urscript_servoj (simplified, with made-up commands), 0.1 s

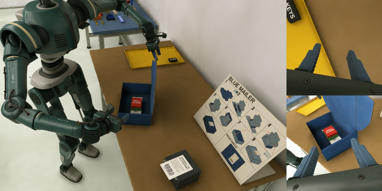R joints 56 48 -55 67 -45 78 -87, 534 -206 1046, 0 93 -37, 100 1 0, 65. L joints 46 82 -60 109 -118 65 38, 442 450 960, 34 15 -93, 12 -99 -11, 53. Torso joints 478. Base. Camera 904 -804 1763, -30 69 -66, 90 44 4
right: servoj([0.9710, 0.8317, -0.9571, 1.1713, -0.7940, 1.3593, -1.5175])
right: rq_move(104)
left: servoj([0.7981, 1.4253, -1.0517, 1.9023, -2.0679, 1.1429, 0.6649])
left: rq_move(133)
set_torso([0.478])
set_base([0.000, 0.000, 0.0000])

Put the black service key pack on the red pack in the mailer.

left: servoj([0.7662, 1.4326, -1.0365, 1.7531, -2.1107, 1.0619, 0.8441])
